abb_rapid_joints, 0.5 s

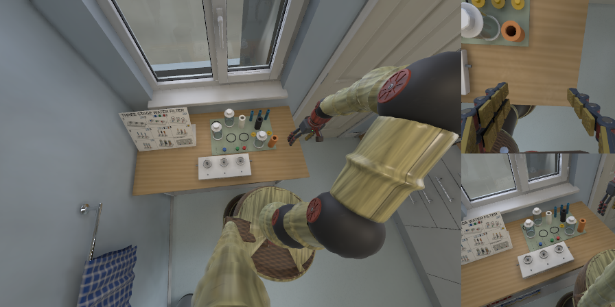R joints 12 6 35 107 -1 32 -34, 480 -95 287, 0 -1 -100, 39 -92 1, 86. Torso joints 395. Camera 32 202 1060, 35 7 -93, 20 -98 0
MoveAbsJ [11.7,5.6,34.6,107.3,-1.1,32.3,-33.5], vmax, fine, tool0;
g_MoveTo 86.5;
Set_torso [394.9];

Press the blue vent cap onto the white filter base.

MoveAbsJ [-3.0,6.9,38.0,108.7,0.5,26.1,-42.4], vmax, fine, tool0;
g_MoveTo 42.3;
